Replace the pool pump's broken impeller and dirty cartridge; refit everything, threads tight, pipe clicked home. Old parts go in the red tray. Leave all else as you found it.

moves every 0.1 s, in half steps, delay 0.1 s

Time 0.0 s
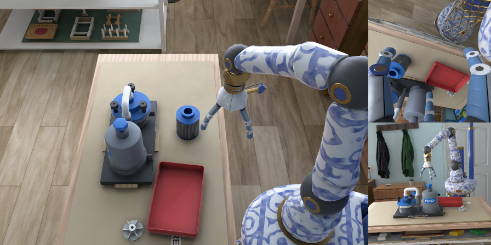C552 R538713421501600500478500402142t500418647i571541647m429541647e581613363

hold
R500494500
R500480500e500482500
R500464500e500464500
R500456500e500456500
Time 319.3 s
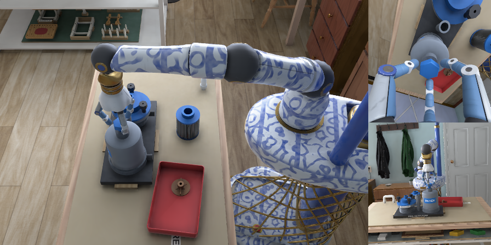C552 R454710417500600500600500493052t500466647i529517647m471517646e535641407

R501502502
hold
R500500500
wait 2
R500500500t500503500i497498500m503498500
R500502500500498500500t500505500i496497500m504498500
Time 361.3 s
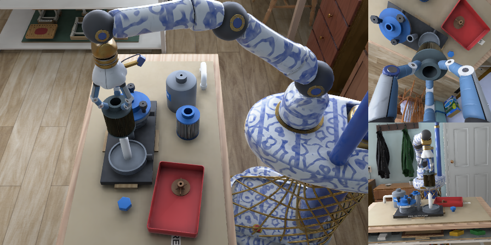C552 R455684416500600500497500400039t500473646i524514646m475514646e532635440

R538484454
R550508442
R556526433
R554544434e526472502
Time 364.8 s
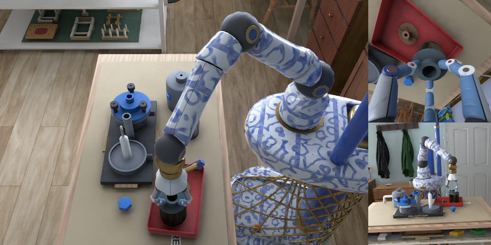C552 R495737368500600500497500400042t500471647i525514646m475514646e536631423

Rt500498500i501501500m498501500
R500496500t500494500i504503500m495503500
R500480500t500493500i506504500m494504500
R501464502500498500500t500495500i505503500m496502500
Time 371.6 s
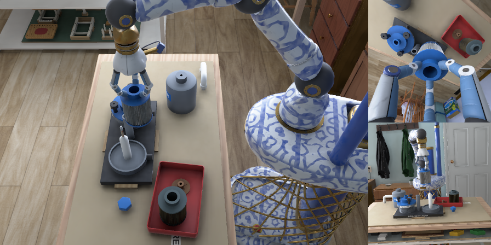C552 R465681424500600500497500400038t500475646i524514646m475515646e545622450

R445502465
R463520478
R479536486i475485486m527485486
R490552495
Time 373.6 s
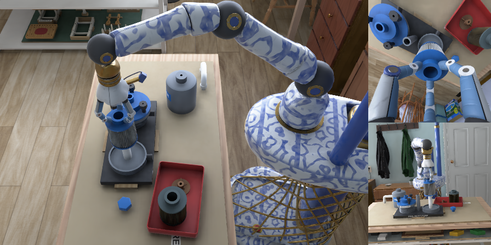C552 R454701417501600502498502400038t500476646i524515646m476515646e531636443

R500498500
R500500500
R500516500
R500534500
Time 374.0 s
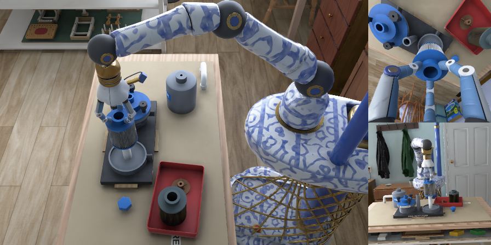C552 R455702417500600502497502400038t500476645i524515646m476516645e531636443

R498556501
R496576501e488520514
R498578501
R501578502
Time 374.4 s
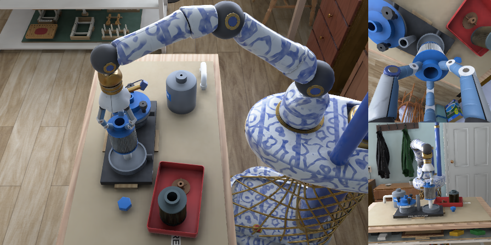C552 R454712417500600502497502400038t500476645i524515645m476516645e529638445

R500578500
R500576500
R500570500
R500560500
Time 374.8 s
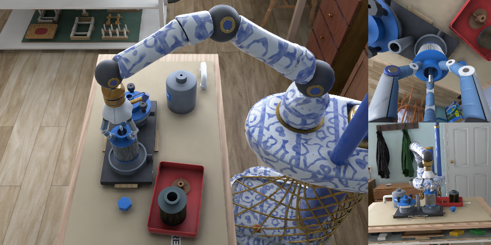C552 R454723417500600501497501400038t500476645i524515645m476516645e528641446

R500542500
R500526500
hold
hold
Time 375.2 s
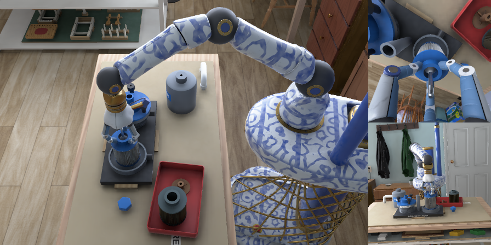C552 R454728417500600501497501400038t500476645i524515645m476516645e527643446

R500518500
R500522500
R500524500
R500524500
hold
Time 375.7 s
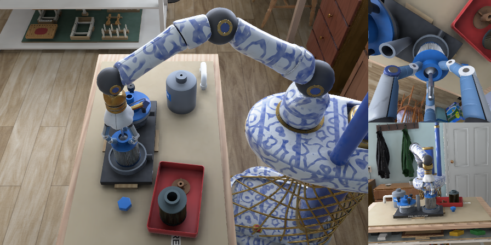C552 R454729417500600501497501400038t500476645i524515645m476516645e526643446

R500524500
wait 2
R499512498t500517493i479487490m521487490
R499502498501502497500t500499500i499500500m501500500
R500502500i500501500m500501500
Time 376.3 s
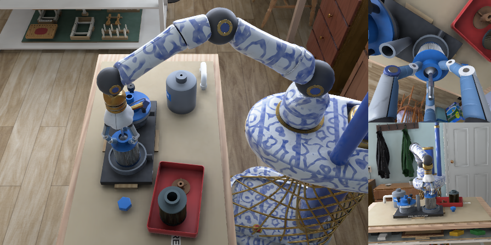C552 R454729417500600501497501400038t500476645i524515646m476516646e526643446

R502502499t500499500i500501500m499501500
Rt500499500i500501500m499501500
R500500500t500498500i501501500m499501500
R500494500t500493500i505502500m495502500
R500482500500498500500t500492500i506502500m494501500
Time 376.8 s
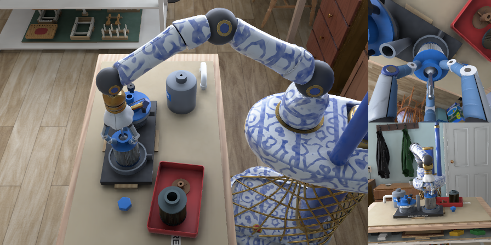C552 R454728417501600502497502400045t500472646i526517646m473518646e527643446

R500460500498498501500t500494501i504501501m496500501
R500444500m499499501
R502436499
R502436499
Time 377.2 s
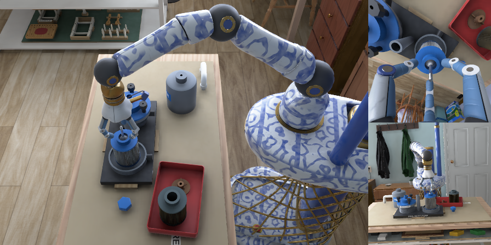C552 R454717417500600501497501400055t500465647i531518647m469518647e529639446

R504440505
R508446512498500501500t500499500
R519462527
R529482545
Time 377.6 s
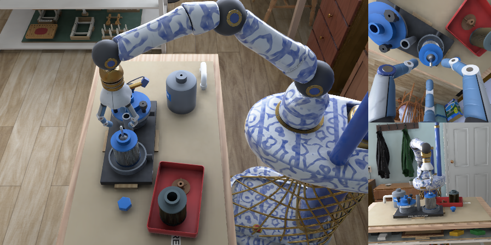C552 R456706419500600500497500400055t500465647i531518647m469518647e531636446

R541498560e539466548
R549506574
R553510579
R553512579
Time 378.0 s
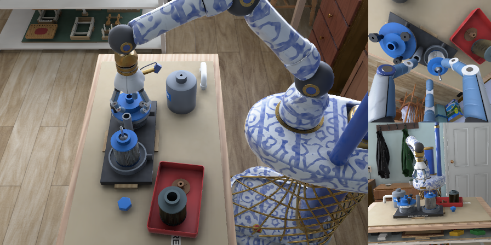C552 R465706433499600500497500400056t500464647i531518647m469518647e540627456

R552514576
R553514577
R553514577
R553514577
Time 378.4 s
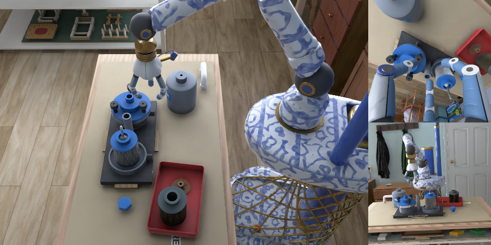C552 R477709451500600500497500400056t500464647i531518647m469518647e551620464

R550514576
R550514576
R550514576
R553516577
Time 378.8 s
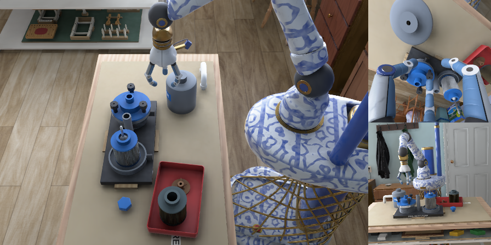C552 R488712468500600500498500400056t500464647i531518647m469518647e561616470

R552514576e538494526
R548512569
R537510555
R525508538
